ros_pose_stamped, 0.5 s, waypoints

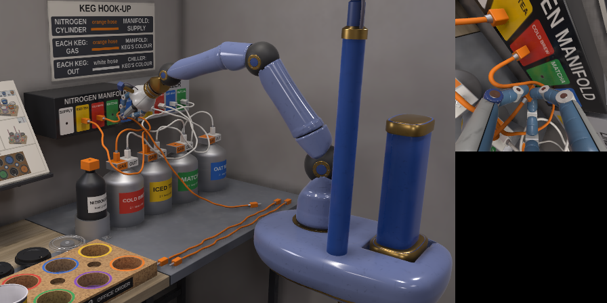R 766 75 339, 80 4 -60, 31 -88 35, 7, tips 0 -13 146, 4 3 141, -13 10 146. Base. Camera -568 1346 702, 56 -79 -26, -81 -58 2
pose: {position: {x: 0.7665, y: 0.0748, z: 0.3391}, orientation: {x: 0.867, y: 0.223, z: 0.437, w: 0.092}}
gripper: {position: 0.0070}
thumb: {thumb_x: 0.0000, thumb_y: -0.0129, thumb_z: 0.1457}
index: {index_x: 0.0043, index_y: 0.0035, index_z: 0.1411}
middle: {middle_x: -0.0127, middle_y: 0.0099, middle_z: 0.1456}
base: {forward: 0.0000, left: 0.0000, turn_left: 0.000}

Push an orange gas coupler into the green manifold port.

pose: {position: {x: 0.7666, y: 0.0751, z: 0.3390}, orientation: {x: 0.867, y: 0.223, z: 0.437, w: 0.092}}
gripper: {position: 0.0002}
thumb: {thumb_x: -0.0010, thumb_y: 0.0031, thumb_z: 0.1369}
index: {index_x: -0.0052, index_y: -0.0026, index_z: 0.1343}
middle: {middle_x: 0.0063, middle_y: -0.0040, middle_z: 0.1326}
base: {forward: 0.0001, left: 0.0000, turn_left: 0.000}
